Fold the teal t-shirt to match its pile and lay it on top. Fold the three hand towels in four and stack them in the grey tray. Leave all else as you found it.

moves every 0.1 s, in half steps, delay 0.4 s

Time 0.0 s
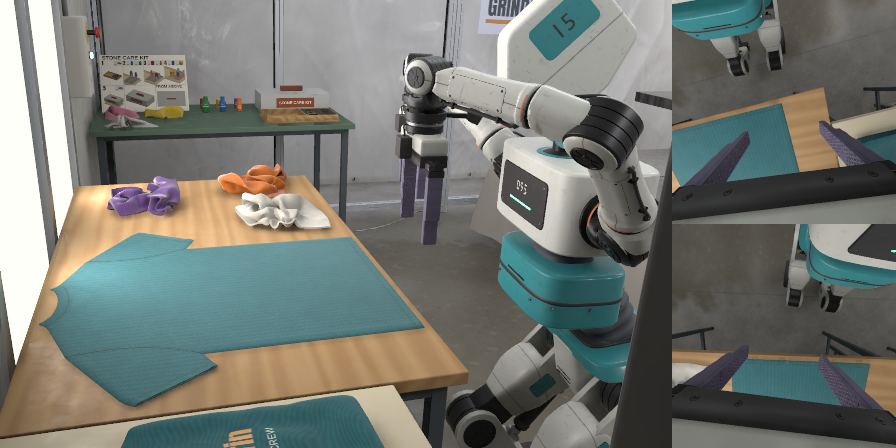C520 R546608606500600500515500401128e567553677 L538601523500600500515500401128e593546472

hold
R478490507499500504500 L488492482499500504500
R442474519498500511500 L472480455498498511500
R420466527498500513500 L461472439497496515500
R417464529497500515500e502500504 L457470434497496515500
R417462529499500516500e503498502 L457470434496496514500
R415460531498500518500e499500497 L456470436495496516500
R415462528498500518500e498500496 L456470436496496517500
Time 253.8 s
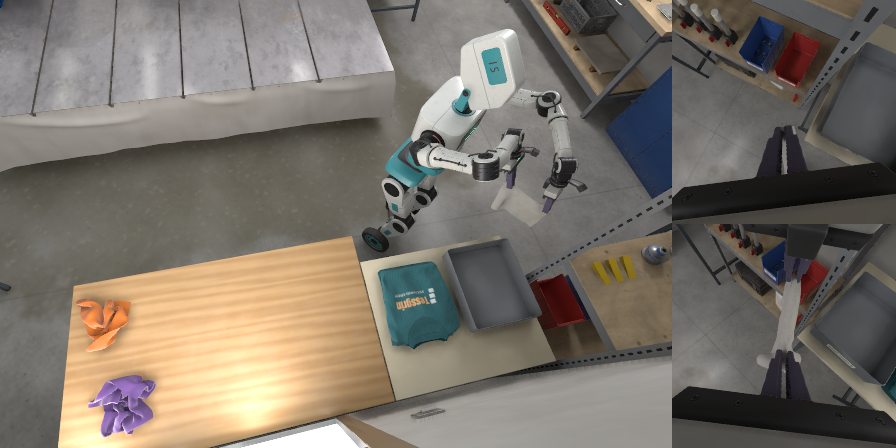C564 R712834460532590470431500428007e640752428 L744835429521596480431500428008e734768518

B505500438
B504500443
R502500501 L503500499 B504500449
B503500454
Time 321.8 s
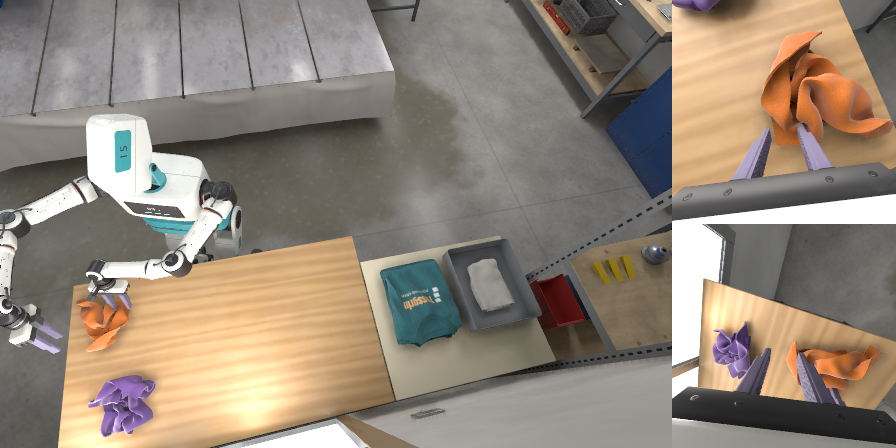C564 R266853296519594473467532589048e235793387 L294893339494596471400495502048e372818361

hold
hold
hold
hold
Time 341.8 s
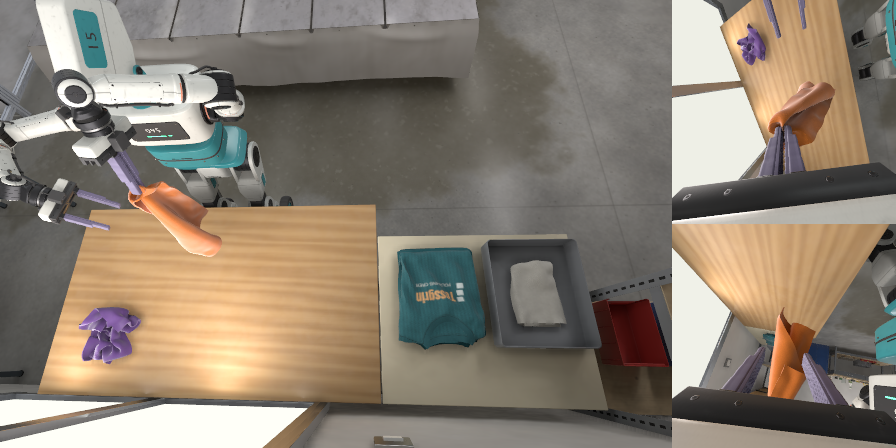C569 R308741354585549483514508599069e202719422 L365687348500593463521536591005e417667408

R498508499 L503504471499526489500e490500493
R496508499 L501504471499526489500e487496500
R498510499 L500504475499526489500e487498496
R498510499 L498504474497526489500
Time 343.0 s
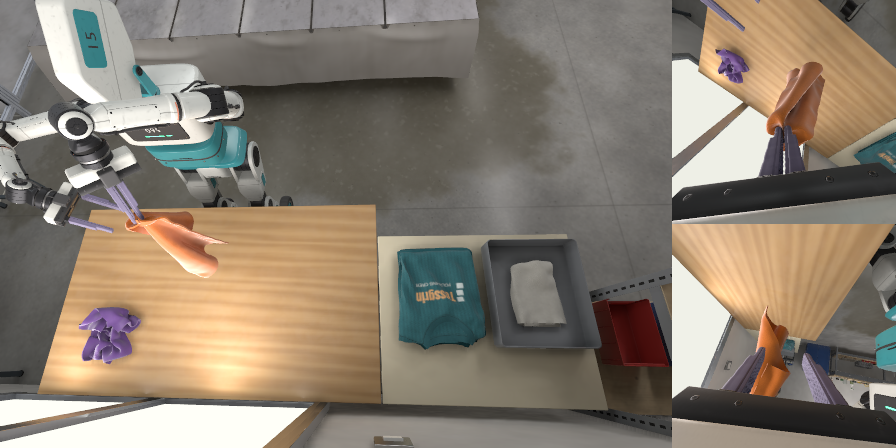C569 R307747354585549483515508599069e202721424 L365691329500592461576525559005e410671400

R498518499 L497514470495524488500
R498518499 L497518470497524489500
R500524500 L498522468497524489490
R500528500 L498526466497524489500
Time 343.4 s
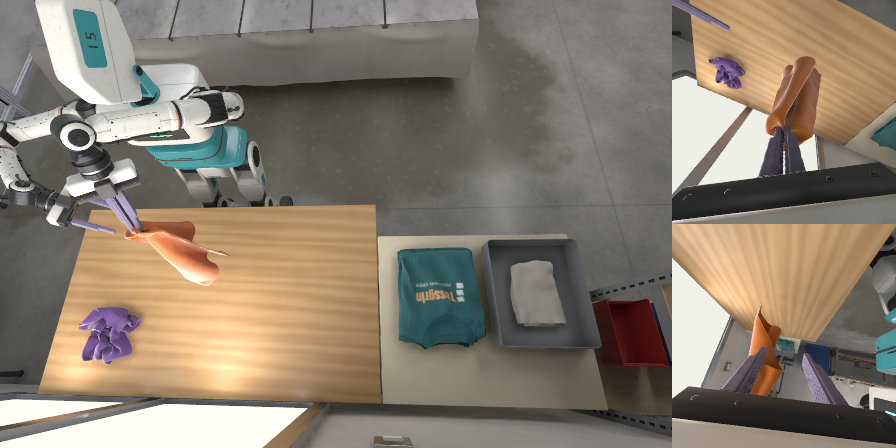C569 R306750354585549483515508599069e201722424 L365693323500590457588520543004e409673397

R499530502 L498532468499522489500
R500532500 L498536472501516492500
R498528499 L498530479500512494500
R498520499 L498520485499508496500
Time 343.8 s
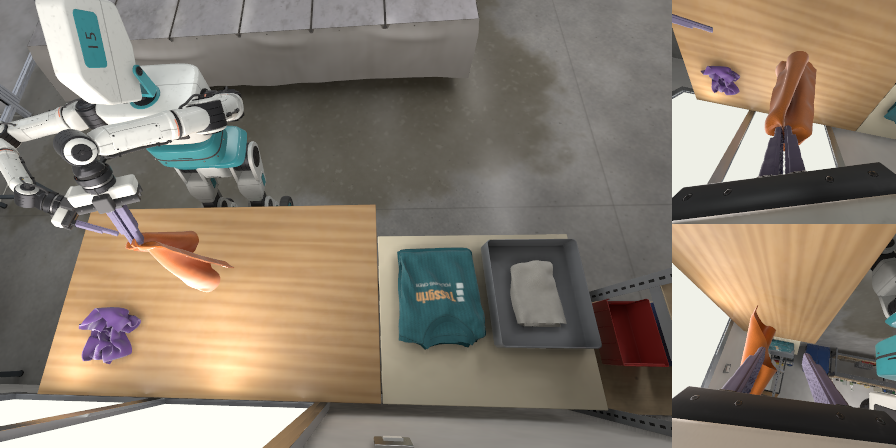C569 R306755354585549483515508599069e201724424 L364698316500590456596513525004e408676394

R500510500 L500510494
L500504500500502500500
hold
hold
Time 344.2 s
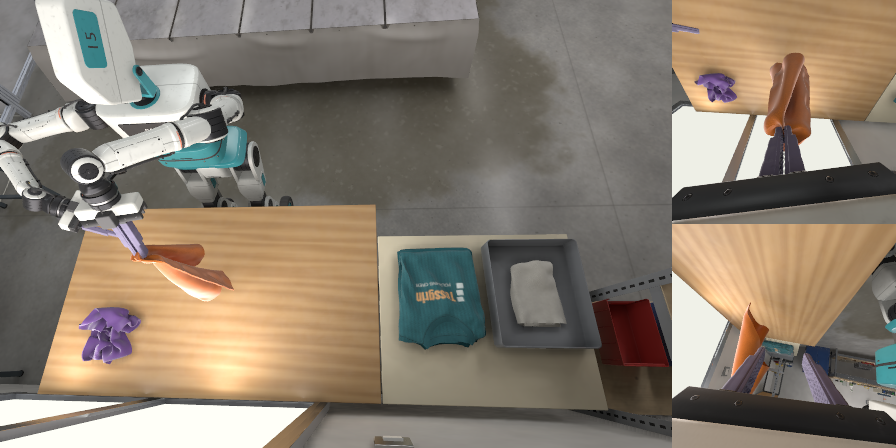C569 R306761354585549483515508599069e201725424 L364704311500590456598508517004e407678391

hold
hold
L500498500
hold
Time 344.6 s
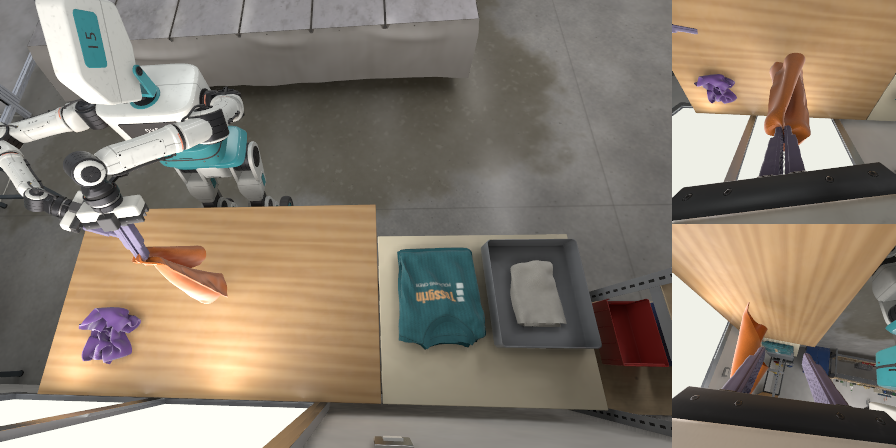C569 R306762354585549483515508599069e201725424 L364705311500590456598508516004e408679391

hold
hold
hold
hold
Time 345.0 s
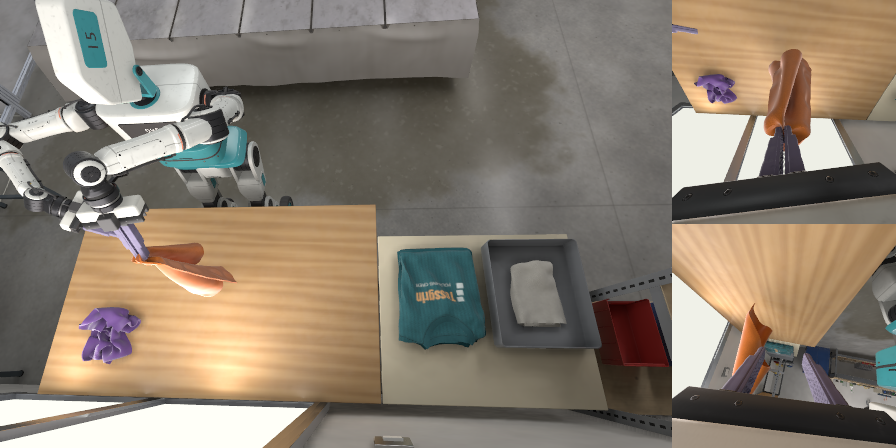C569 R306762354585549483515508599069e201725424 L364705311500590456598508516004e408679391

hold
hold
hold
hold
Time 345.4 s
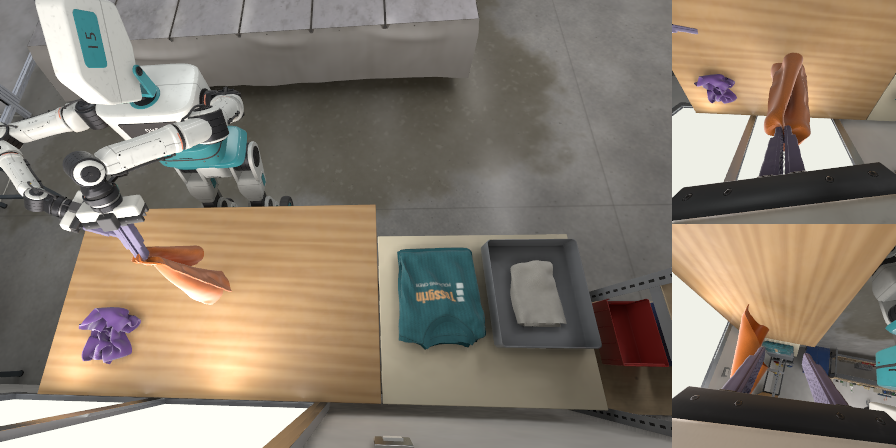C569 R306762354585549483515508599069e201725424 L364705311500590456598508516004e408679391

hold
hold
hold
hold
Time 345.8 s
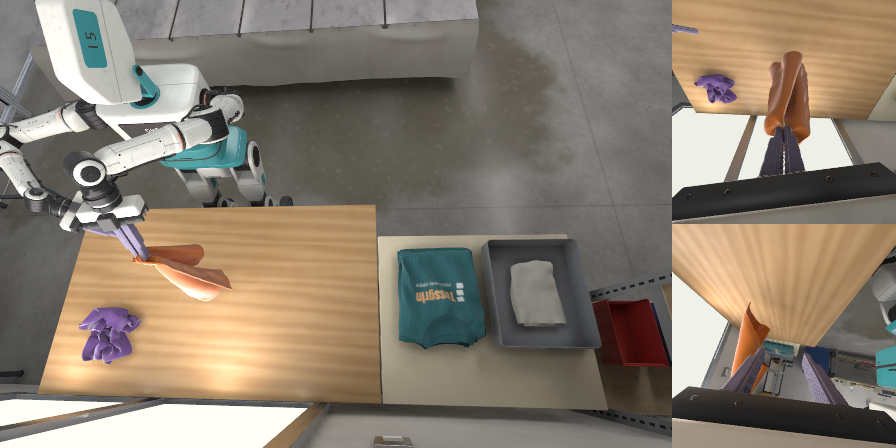C569 R306762354585549483515508599069e201725424 L364705311500590456598508516004e408679391

hold
hold
L500500500
hold
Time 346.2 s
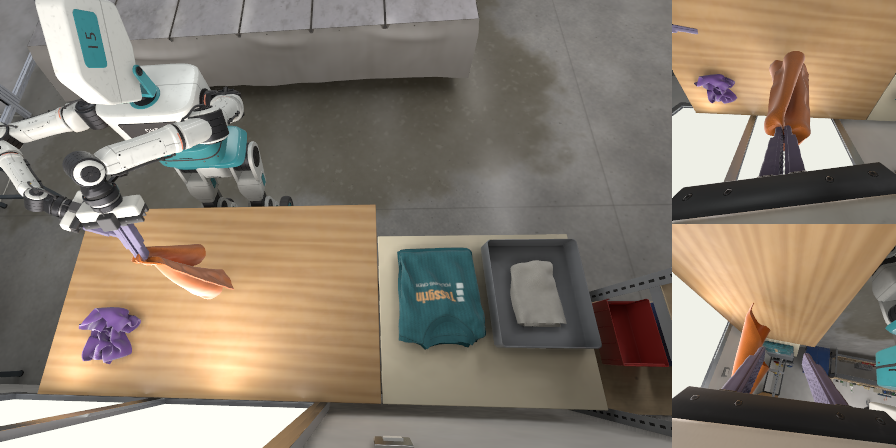C569 R306762354585549483515508599069e201725424 L364705311500590456598508516004e408679391

hold
hold
hold
hold
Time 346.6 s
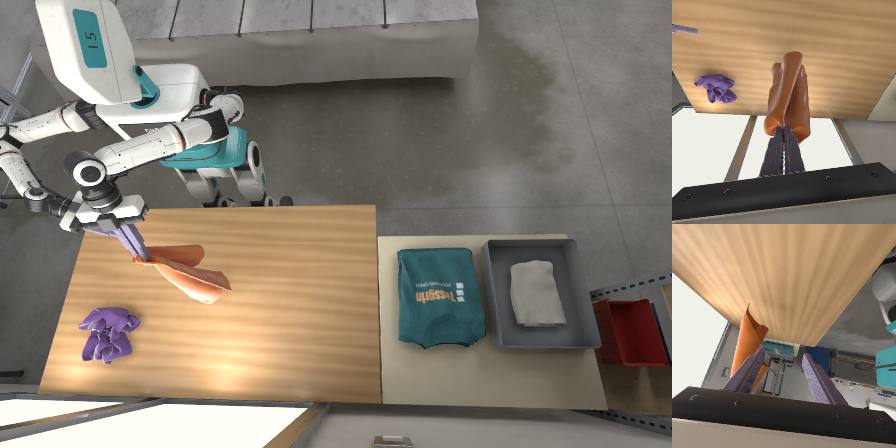C569 R306762354585549483515508599069e201725424 L364705311500590456598508516004e408679391

hold
hold
hold
hold
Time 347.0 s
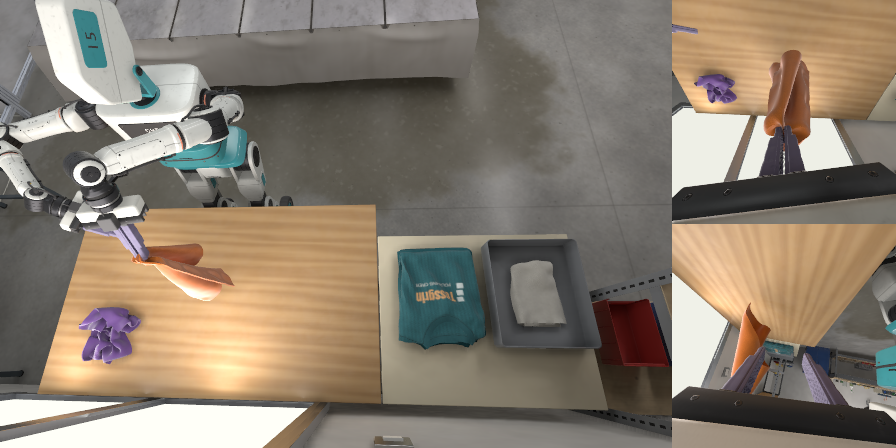C569 R306762354585549483515508599069e201725424 L364705310500590456598508516004e408679391

R497500497 L510500503
R494500494 L520500509
R492504491498500499500 L534500513
R490506491 L543502516
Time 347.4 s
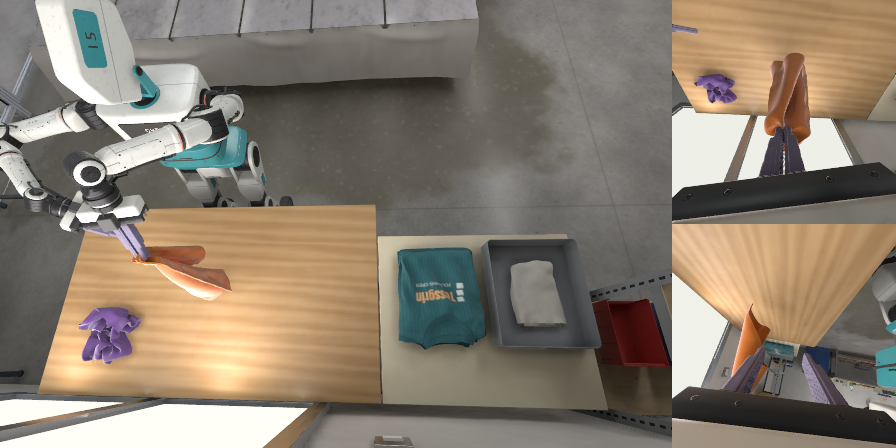C569 R306762354585549483515508599069e201725424 L364705310500590456598508516004e408679391

R485508487501500498500 L547504517503502499500
R482510484501500498500 L547506517
R483514482501500498500 L545508516e541502517
R481514481499500496500 L545510516503500499500e540502519
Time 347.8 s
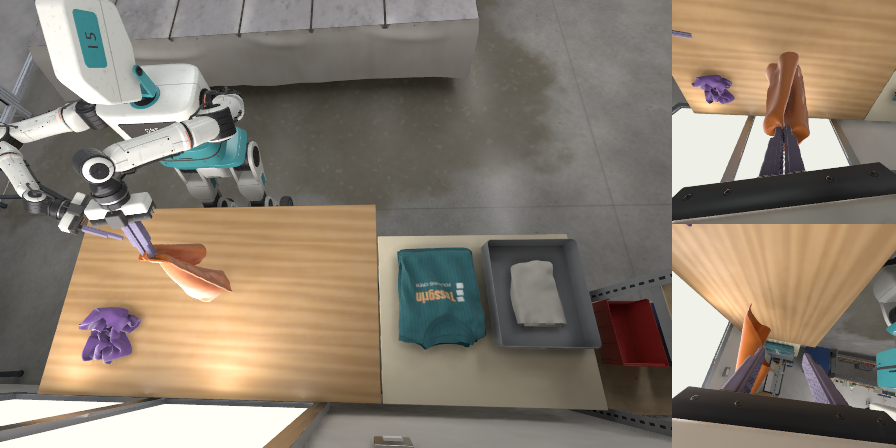C569 R304763353585549482515509598069e201726424 L371705313500590456598508516004e415679393

R479516481499500496500 L545512516
R478518478499500496500 L543516516
R478522476499500496500 L540522513504500501500
R478522476500500494500 L536526511
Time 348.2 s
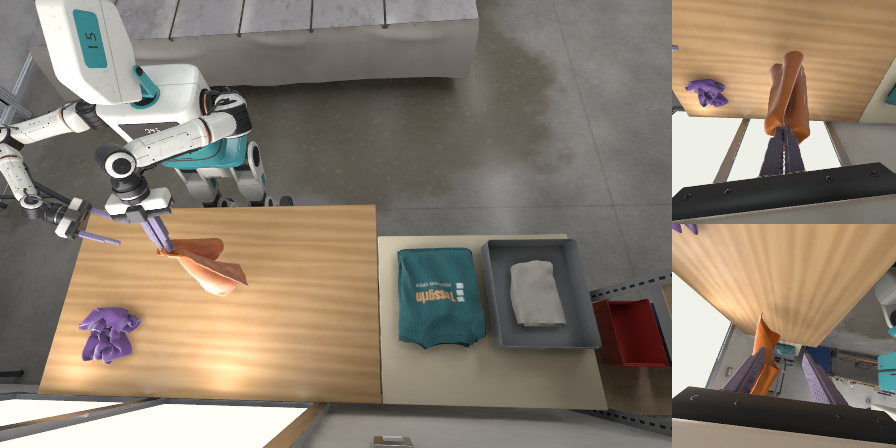C569 R300765349587547483515509598069e201727423 L381707317500590457599507516004e425680396

R481520481500500494500 L527526508503502499500
R483514486501502496500 L519522506503502499500
R490512491501502498500 L509522505503500499500
R495512494501500498500 L501526503
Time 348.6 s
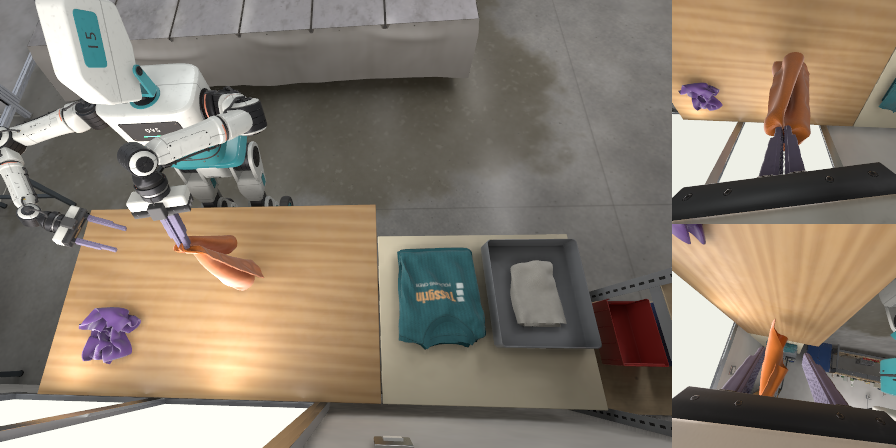C569 R296769344588544483515508598069e202728422 L389711319499591458598508516004e432683399

R495516494501500498500 L495536503503500499500
R494520494499500497500 L490544505
R493520496499500497500 L477540507504502501500
R493516496501500496500 L465530512505502504500
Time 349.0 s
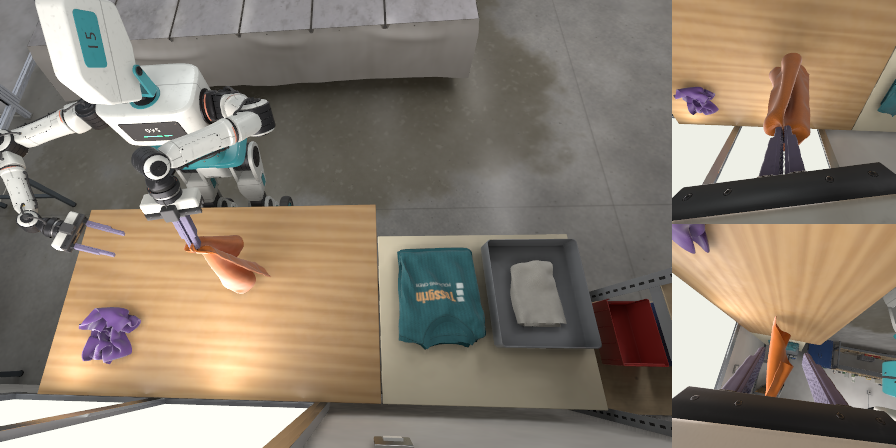C569 R293772342589541482516507598069e202730421 L392716321500591460598507516004e437686400

R495512496501500496500 L453520515505500504500
R496510499 L451514516505500504500e482492492
R496508499499500497500 L449512515505502504500e479490493
R496506499 L452510514503502505500
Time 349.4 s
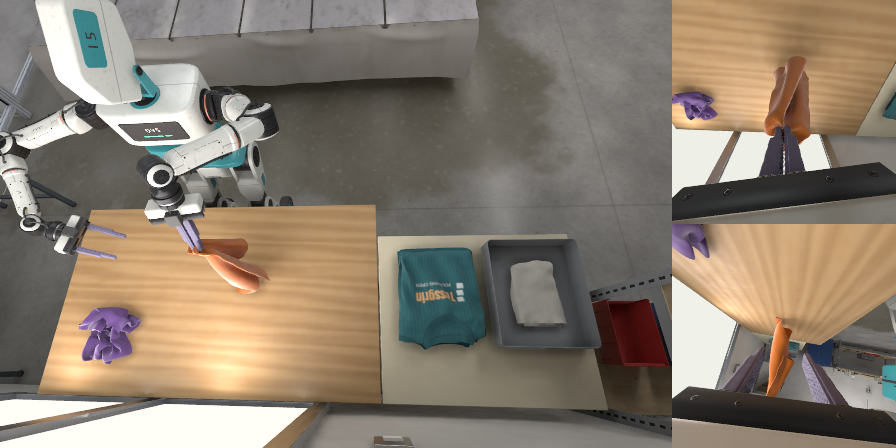C569 R291777340590539483516507598069e203732420 L388726322499593462598508516004e438689398

R498506499501500498500 L450512513503502505500
R498506499 L452514514
R498506499501500498500 L452514514503500503500
R496506499 L452514514503500505500
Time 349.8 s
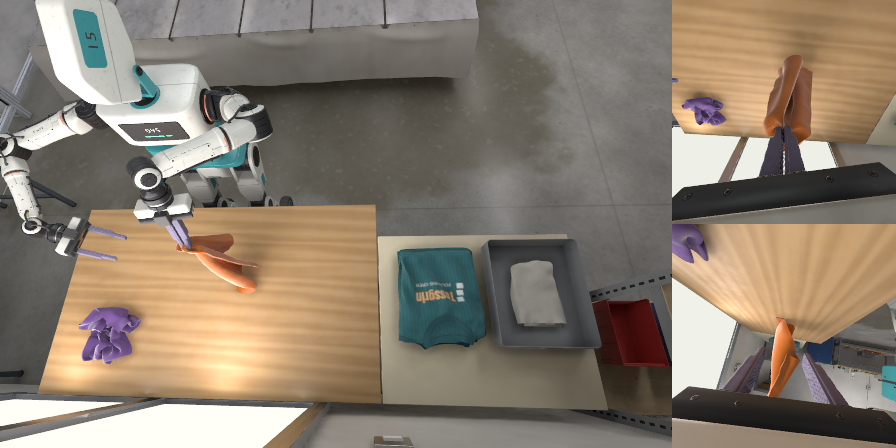C569 R291779340591537483516507598069e203734419 L377729325496594465598510516004e434687396

R496506499501500498500 L452516514503502505500
R498504499499500497500 L452516514
R499504497499500497500 L451514516501502503500
R497504497 L451514516501500503500
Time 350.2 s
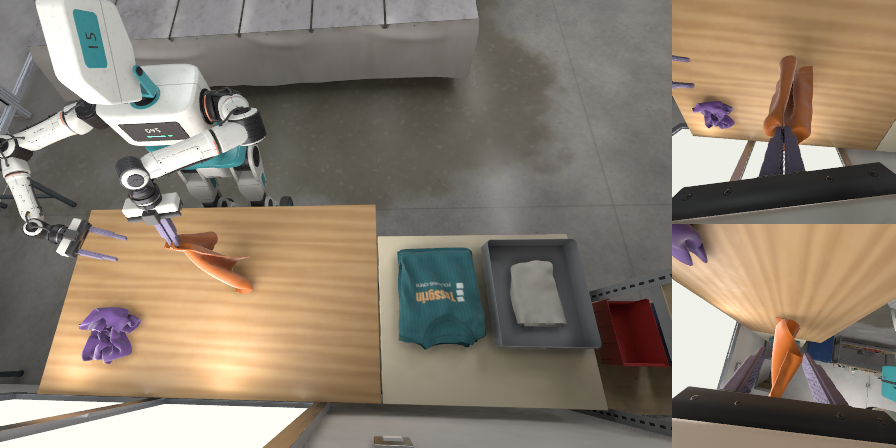C569 R290780340592536483516506599069e203734419 L367731328494594467598512517004e430687394

R498504499501500498500 L452516514503500505500
R498504499 L454514513e475494492
L461512511501502503500
L472506508
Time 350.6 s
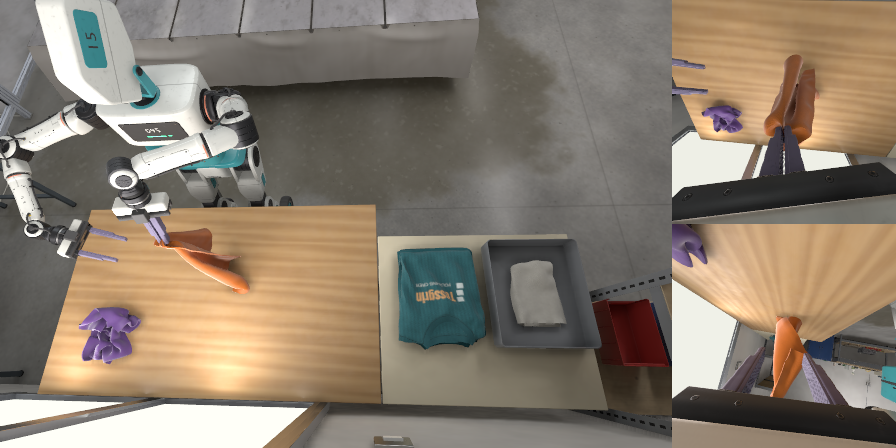C569 R290781339592535483516506599069e203735419 L357735331492594468598514516004e426687391

L486504504
hold
hold
hold
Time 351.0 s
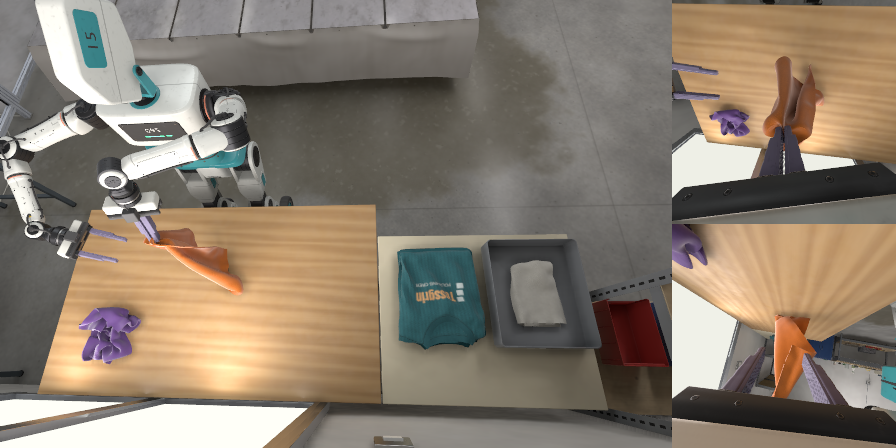C569 R289781339592534483516506599069e203735419 L347738334490595469597515516004e420686389

hold
hold
hold
hold
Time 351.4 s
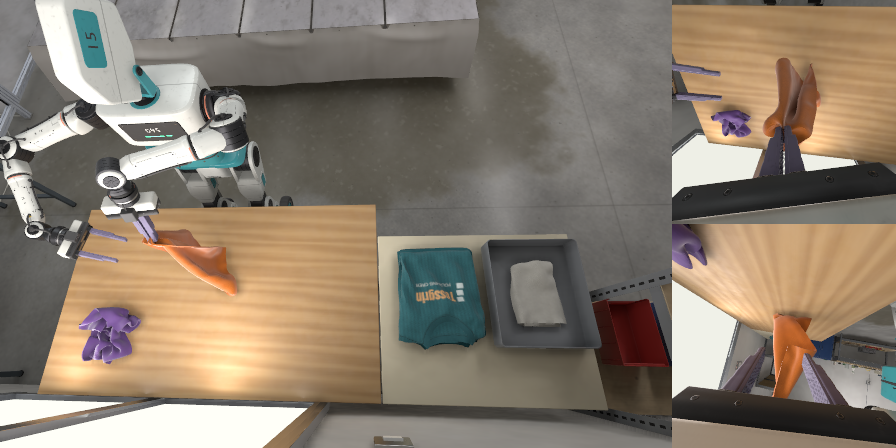C569 R289781339592534483516506599069e203735419 L346738334490595469597516516004e419686389

hold
hold
hold
hold
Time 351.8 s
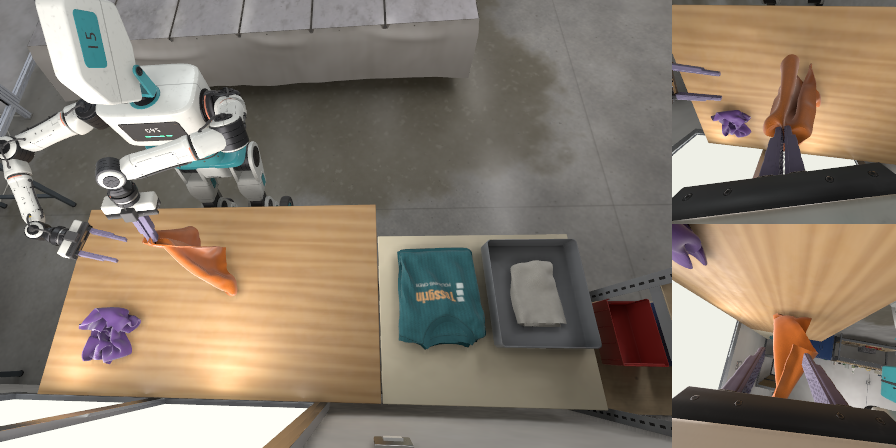C569 R289781339592534483516506599069e203735419 L346738334490595469597516516004e419686389

hold
hold
hold
hold
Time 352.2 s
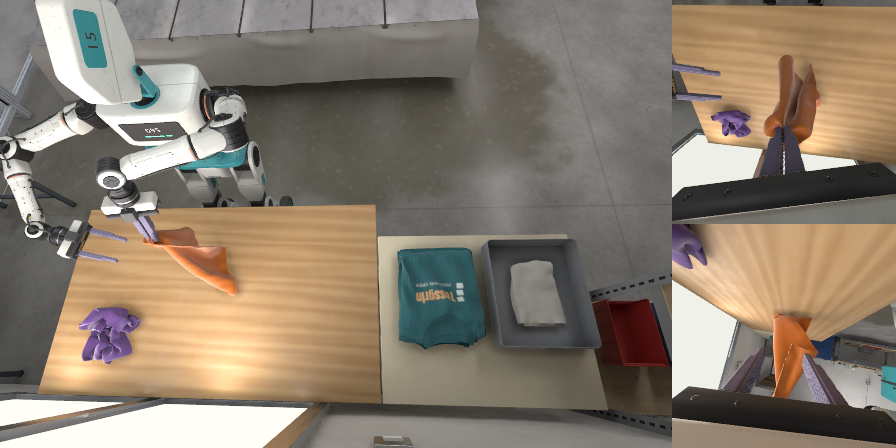C569 R289781339592534483516506599069e203735419 L346738334490595469597516516004e419686389

hold
hold
hold
hold
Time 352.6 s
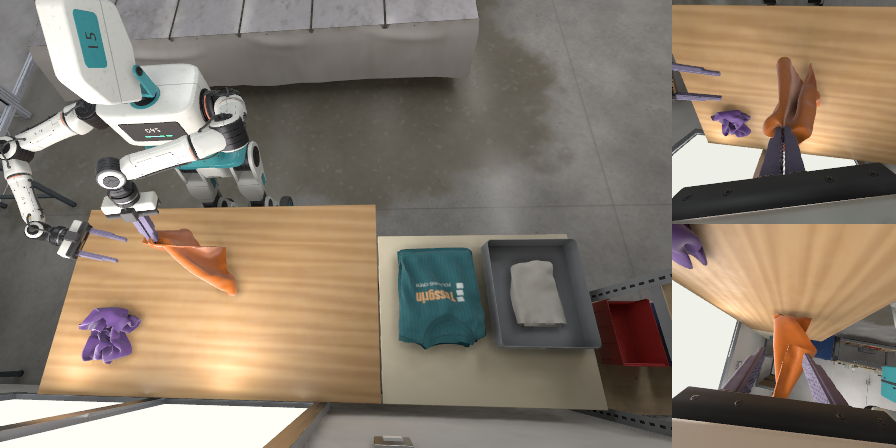C569 R289781339592534483516506599069e203735419 L346738334490595469597516516004e419686389

hold
hold
hold
hold
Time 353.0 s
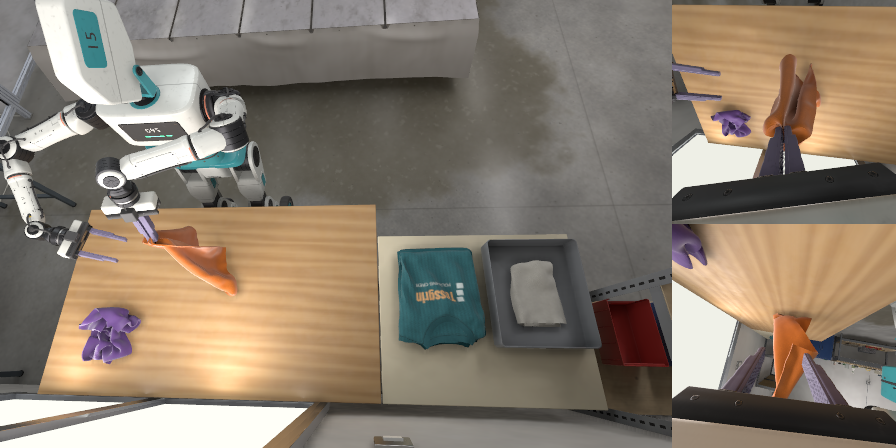C569 R289781339592534483516506599069e203735419 L346738334490595469597516516004e419686389

hold
hold
hold
hold
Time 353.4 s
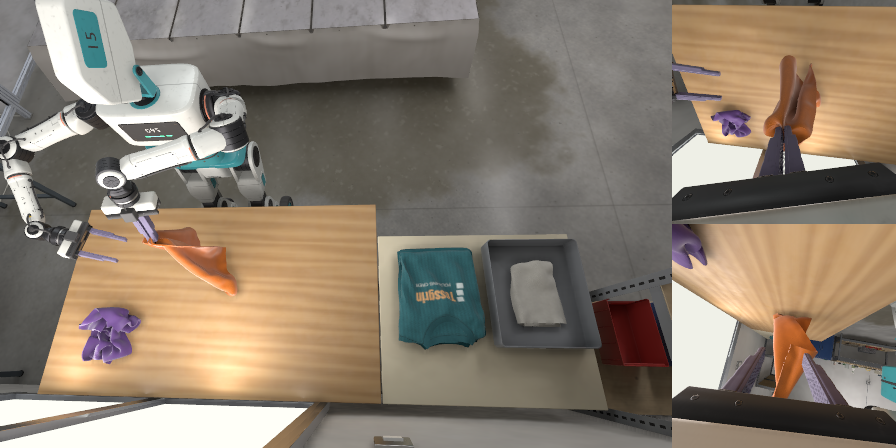C569 R289781339592534483516506599069e203735419 L346738334490595469597516516004e419686389

hold
hold
hold
hold
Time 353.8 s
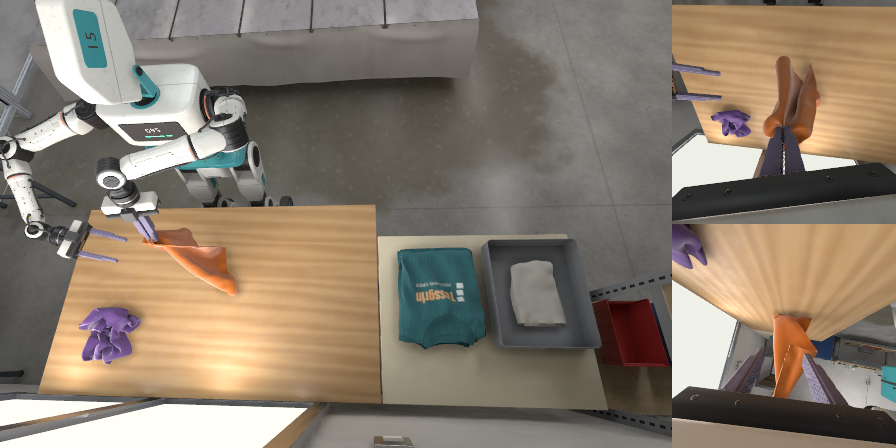C569 R289781339592534483516506599069e203735419 L346738334490595469597516516004e419686389

hold
hold
hold
hold
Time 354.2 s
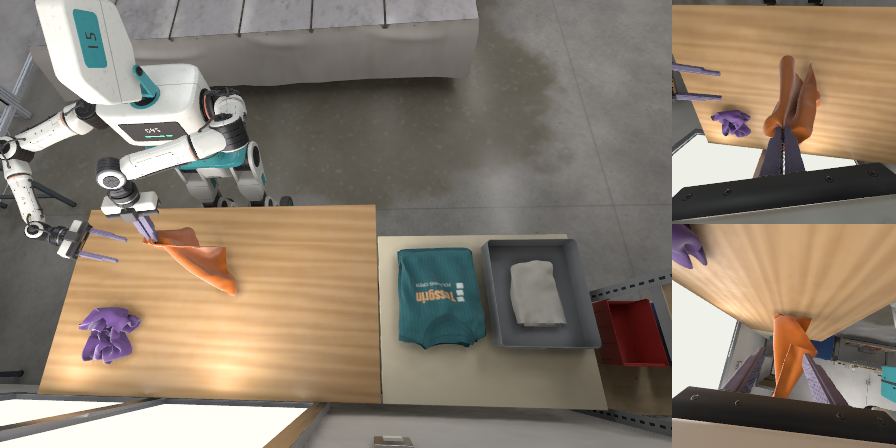C569 R289781339592534483516506599069e203735419 L346738334490595469597516516004e419686389

hold
hold
hold
hold
